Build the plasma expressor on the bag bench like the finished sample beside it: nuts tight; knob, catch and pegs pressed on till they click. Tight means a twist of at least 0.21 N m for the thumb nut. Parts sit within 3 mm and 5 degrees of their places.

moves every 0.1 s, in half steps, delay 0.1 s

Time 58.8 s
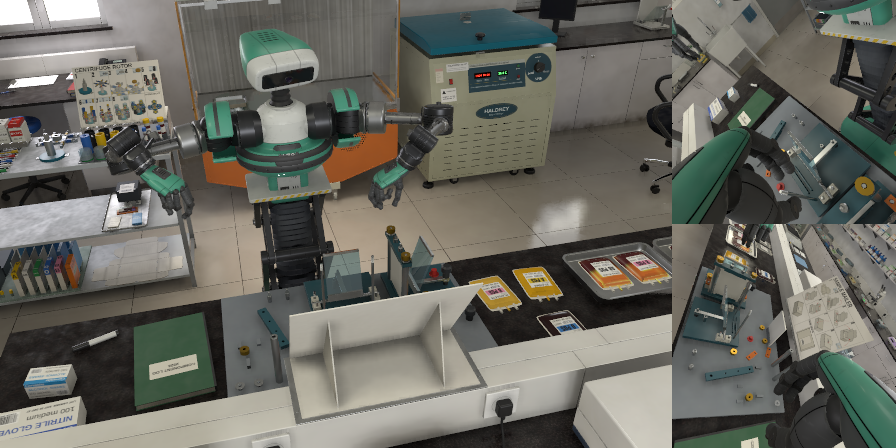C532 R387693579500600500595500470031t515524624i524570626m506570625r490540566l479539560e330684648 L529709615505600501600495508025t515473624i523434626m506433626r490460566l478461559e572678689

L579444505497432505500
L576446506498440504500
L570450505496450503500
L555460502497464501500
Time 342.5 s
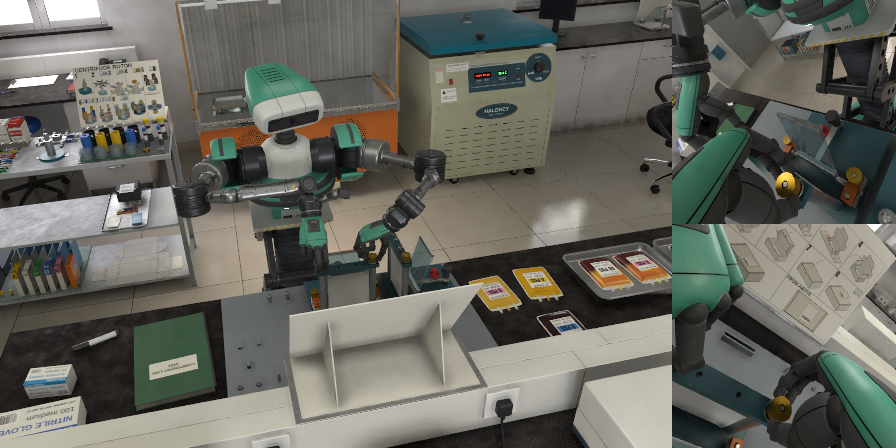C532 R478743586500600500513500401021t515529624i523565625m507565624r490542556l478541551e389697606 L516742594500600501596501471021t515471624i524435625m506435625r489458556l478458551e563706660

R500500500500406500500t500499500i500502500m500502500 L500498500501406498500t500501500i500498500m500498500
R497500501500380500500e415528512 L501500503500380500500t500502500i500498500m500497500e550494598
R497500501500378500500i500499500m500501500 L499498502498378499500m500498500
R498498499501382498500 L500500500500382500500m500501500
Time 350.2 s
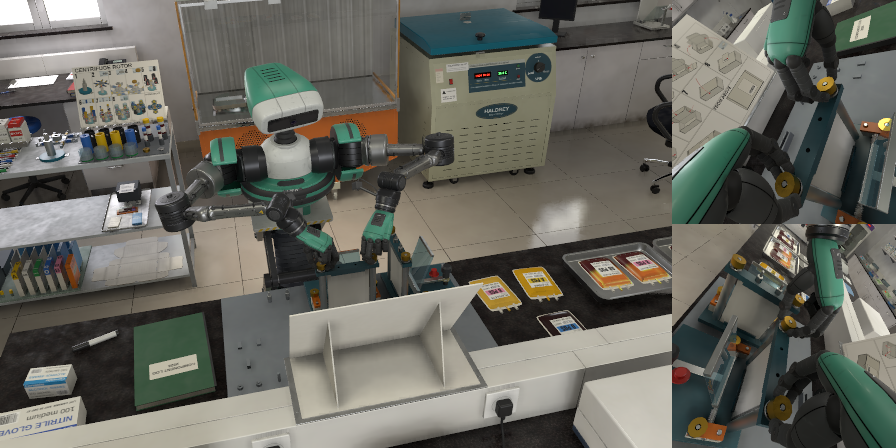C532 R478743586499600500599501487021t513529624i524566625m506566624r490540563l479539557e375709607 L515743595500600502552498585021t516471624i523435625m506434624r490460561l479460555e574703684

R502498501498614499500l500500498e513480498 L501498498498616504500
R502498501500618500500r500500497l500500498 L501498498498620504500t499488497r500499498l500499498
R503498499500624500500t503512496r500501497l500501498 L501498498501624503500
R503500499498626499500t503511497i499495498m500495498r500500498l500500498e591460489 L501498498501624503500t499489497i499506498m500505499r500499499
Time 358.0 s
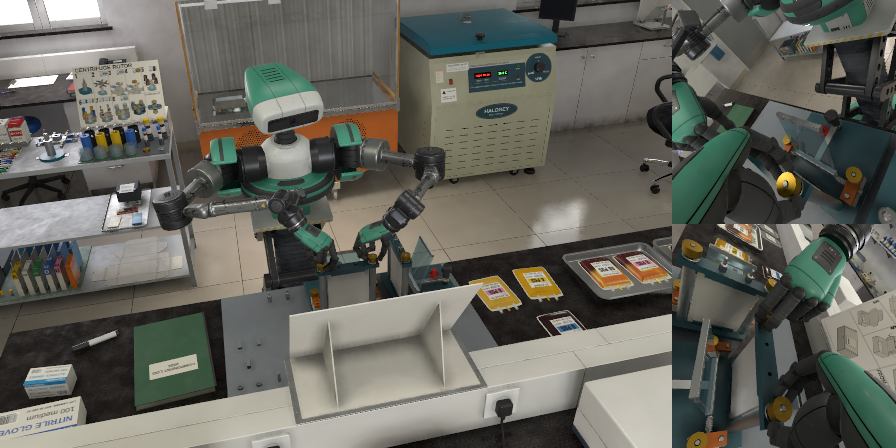C532 R478744586499600500597501477026t514526624i524567625m506568625r490541557l478541552e374708607 L516742594500600501595500470025t518473624i524432625m506433625r490457556l478458551e563704660

R499502502503380499500t501500500
R502500501501380498500t501502500i500498500m500498500r500500507l500499506
R504498502501416498500i500499500m500499500
R501498503500466500500t501507499i500497499m500497499r500501502l500500502
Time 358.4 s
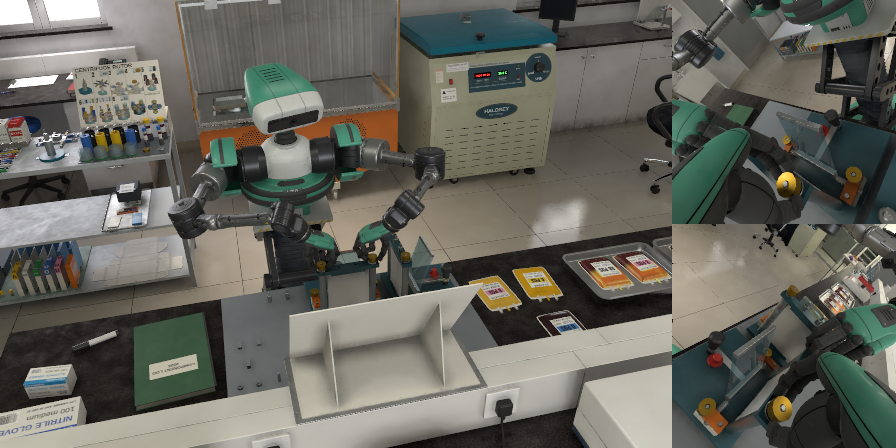C532 R478743585499600500584500554027t515526624i524567625m506568625r491540562l479539556e387714605 L516742594500600501595500470025t518473624i524432625m506433625r490457556l478458551e563704660

R497500501499536502500t500501500i500501500m500499500r500500501l500500501e465492502
R497500501499590502500t500506499i500498500m500498500 Lm501500500
R499498502500616500500t501510498i499496500m500496499r499500498l501501498
R499498502498618499500t502513496i499492498m500494497e422470516 L499498502
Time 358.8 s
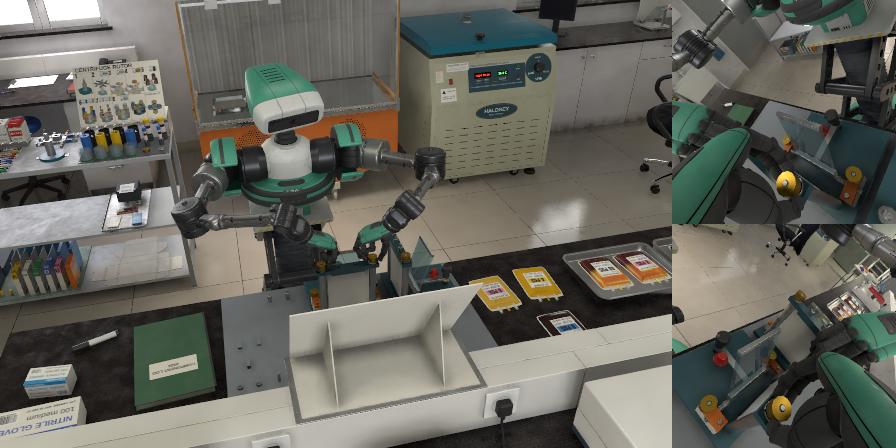C532 R478743585499600500590501544024t515527624i524566625m506566625r491540565l478539559e385713605 L516742594500600501595500470025t518473624i524432625m506433625r490457556l478458551e563704660

R502498501498616499500m500493497r500500497
R502498501498614499500t503513497i499492498m500492498r500500497l500500498
R502498501501614498500t504513497i499493498l500500498e502480501
R500498500501616498500r500500497l500500498
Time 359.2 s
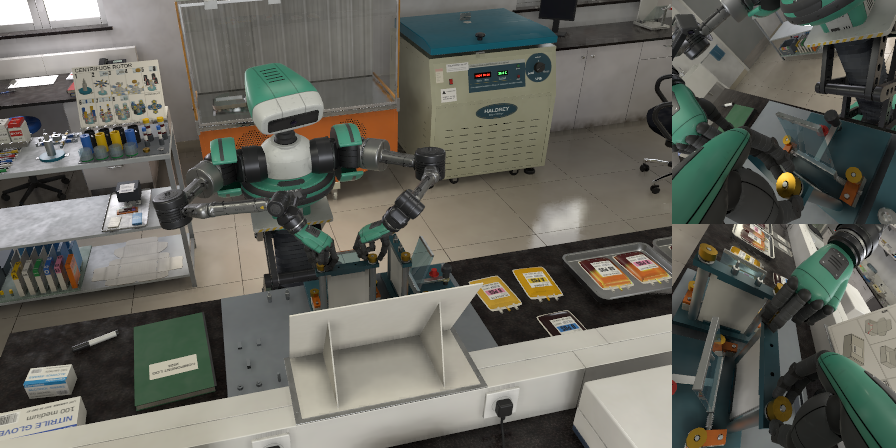C532 R478744586499600500594501467020t512529624i524564625m507565625r490540562l479540556e373706608 L516742594500600501595500470026t517473624i524432625m507433625r490457556l478458551e563704660

R501500498500622500500t507512497r500500497l500501498
R501500498497626501500t508510498i498496499m499494498l500501498
R500498500497610501500t509508498i498497499m499495498r500501497l500501498e582466491
R502498501498566499500t509507499m499497499l500501498
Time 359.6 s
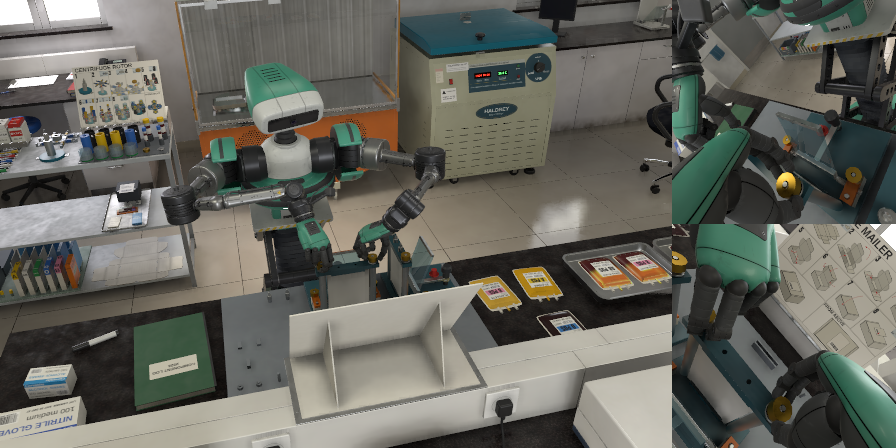C532 R478744585500600501541501409020t510529624i525564625m507564625r490540559l478541554e383702606 L516742594500600501595500470026t518473624i524432625m507433625r490457556l478458551e563704660

Rt509505499i499497499m500499499r500501499
Ri499496499r500501500
Rl501499501
Lt500501500i500499500m499499500
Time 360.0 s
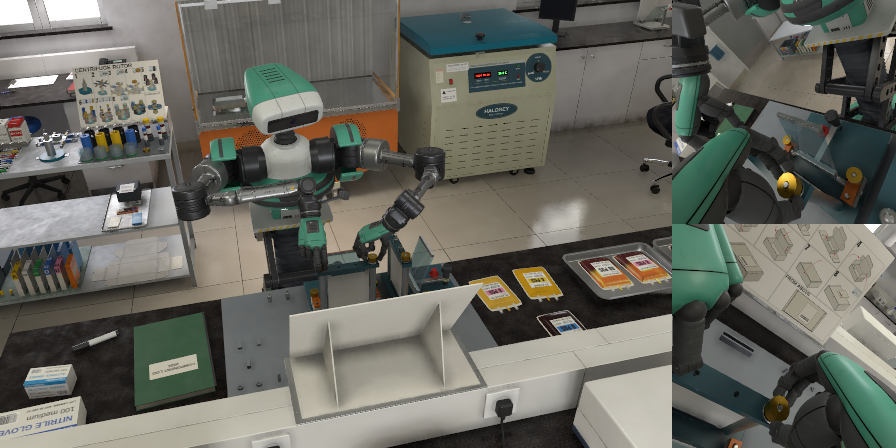C532 R478743585500600499513499401021t513528624i524565625m506563624r490542557l478542552e389699605 L516742594500600501595500470026t518474624i524432625m507433625r490457556l478458551e563704660

Rt502503500i500498500l500500501
Rt499500500i500501500m500501500l500501499 L500500500500498500500
R504498502503466499500t499499500r500499500 L502500501500466500500t499501500i500499500m500499500r500502503l500501501
R504500502503422499500t500498500i500502500m500502500l500500499 L502502501500422500500t499502500m501499500r500502506l500500503e538496565
R501500503502394501500t501498500i500503500m500502500e420522510 L501500503500394500500t498502500m501499500r500501505l501502504
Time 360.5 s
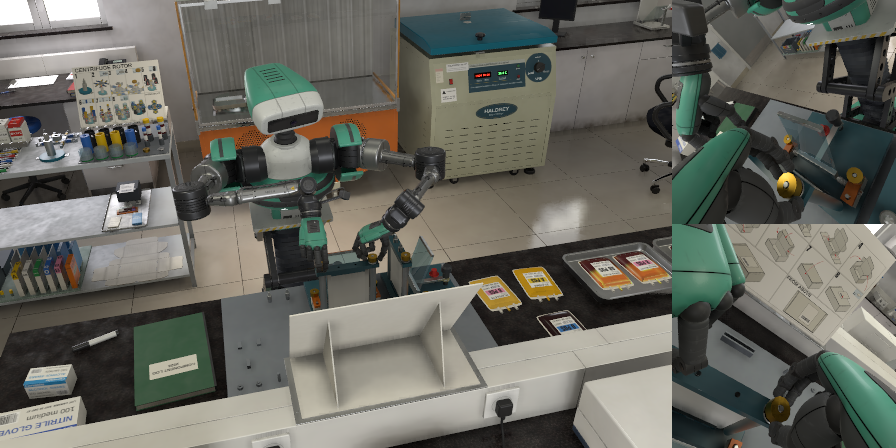C532 R478743585500600500519500402023t512527624i524566625m506564625r490542557l478542552e388700605 L516742594500600501597500477028t517474624i524431625m506432625r490458556l478458551e564704661

R498500504500386500500t500498500m500503500 L499498502500386500500r500500503l501502506
R499496502501386498500 L499496502500386500500r500500502
R498500499501386498500 L500500500500386500500m500499500r500500502l500500503
R501500498501388498500 L498498499498388499500r500500502l500500502
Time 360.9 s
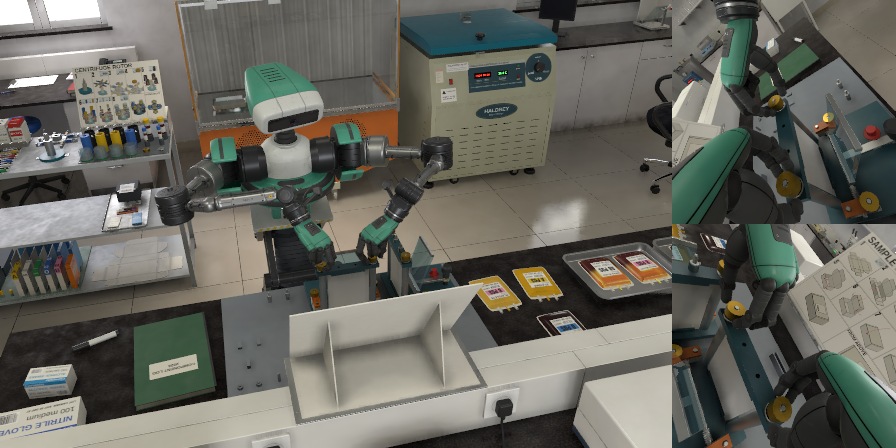C532 R478743586498600500580501441029t512524624i524569625m506567625r490541557l478541552e375705607 L516743595500600502587499549030t516476624i524431625m507431625r490459562l479461557e572703678

R501500498502390496500t503502500i500499500m500500501r500499504l501498505 L498498499498392499500t499499500i500501500m500500501r500500503
R502498501502420496500t503506500i500495500m500497501r500499509l501498508e526520493 L498498499499420502500t499495500i500505500m500504500
R502498501501460498500m500496500l501498507 L500498500499460502500t500495500
R500498500t501505500i500495500m500495500 Lt500495500i500505500m500505500
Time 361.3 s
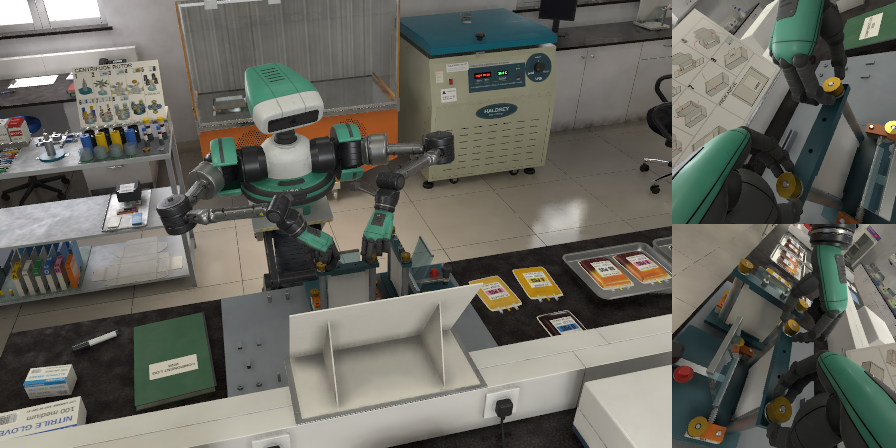C532 R478743586500600500600500506026t514526624i524567625m506567625r490540562l479540556e377711607 L515743594499600501535499594028t515475624i524432625m507431625r490459565l479461559e574701684

Rt500501500i500499500m500499500 Lt500501500i500505500m500505500
Rt501510497i499496498m500496498r500500499l500500499 L500500500500526500500i499500500m500502500
Rt502519494i499492497m500492496r500500497l500500497 L500502500500562500500t501492498i499504499m500502499
Rt502524492i498489497m500489496l501500497 L499502502500580500500t502483495i498508497m499506497r500500497l500500498e497502485
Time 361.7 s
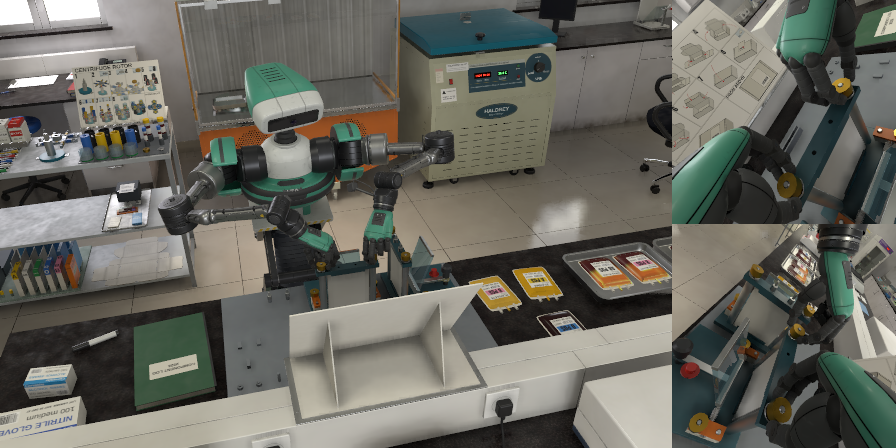C532 R478743586500600500599500511023t515527625i524565625m506565626r490540566l479539559e377711606 L515743594499600501535499594024t515475625i524435626m507435626r490459565l479461559e574701684

Rm500489496r500500497 L499498502500576500500t502476492i498512496m499509496l501500497
Rr500500497l501501497 L500498500499566502500t501478493i498512496m500509496r500500497
Rr500500497 L500498500499560502500t499479493r500500497l501499497
Rr500500497 L499498502500556500500t496480493i499513496
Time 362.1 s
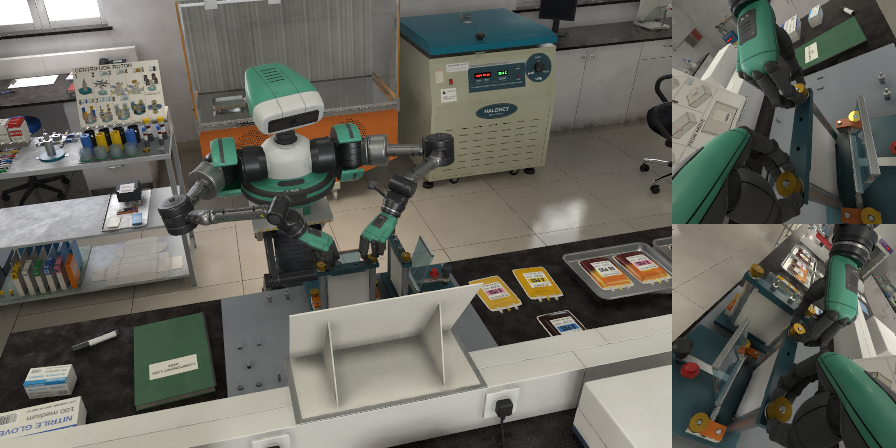C532 R478743586499600500599501511020t516529624i523564625m507564625r490540562l479539556e377711606 L516743594499600501576500565019t519470624i523435625m505437624r490459563l479461557e573702681

Rr500500497l500500498 L496498503500556500500t493480493m500507497r500500497l500500498
L495498504500542500500t492480493r500500497l500500498
hold
Rm499490496r499501498l500501499 L498498504t491479493r500499498l500499498
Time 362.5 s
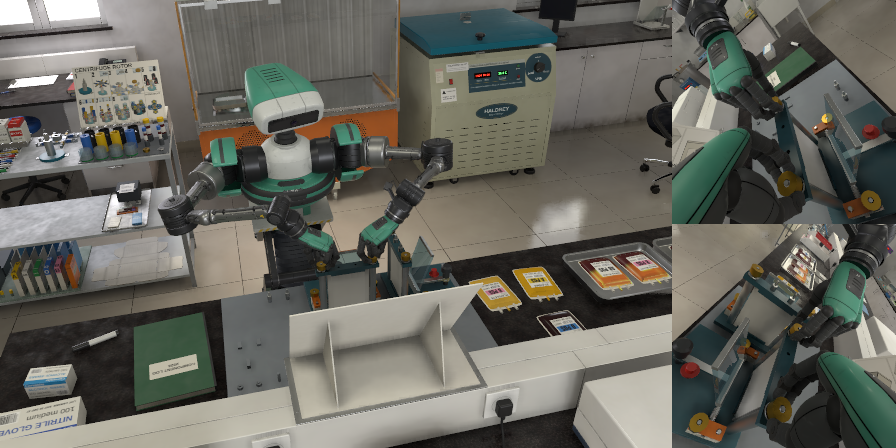C532 R478743586499600500599500511020t516529624i523564625m507564625r491540559l479540553e377711606 L516743594499600501594500535018t521470624i524435625m505438624r490460559l479460554e571703675

hold
L498498504500502500500t490480493r500499498l500499498
Rt500522493r500501499l500501499
Rt500521493 L500498500t493487496i499507498m501505498
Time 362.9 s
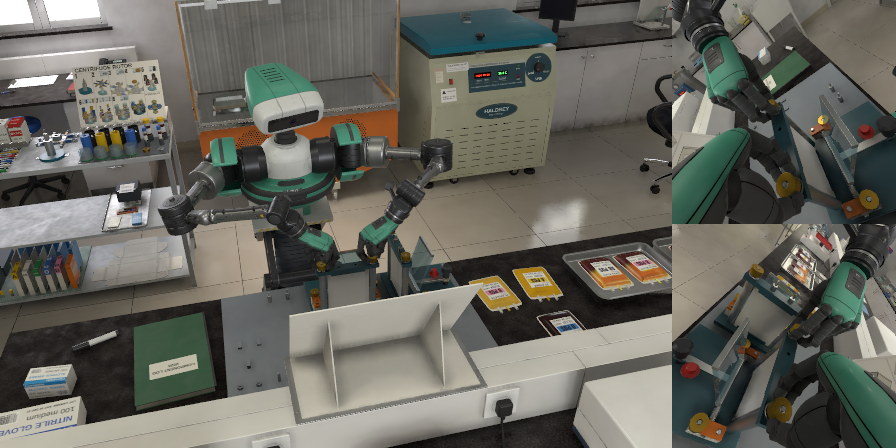C532 R478743586500600500599500511020t516529624i523564625m506564625r490541557l479541552e377711606 L515743595499600501595500533018t519470624i524437625m505437624r490459557l478459552e571704674

Rt500515496i499493498m500493498r500501499 Lt500497499i500501500m500502499r500500501l500500501
Rr500502499 L501498498501492498500t502501500i500498500m500501500
Rm500493497 L501498498501460498500t501501500i500497500m499500500e508490524
Rt500516495 L502498501501428498500t500501500i500497500m500499500
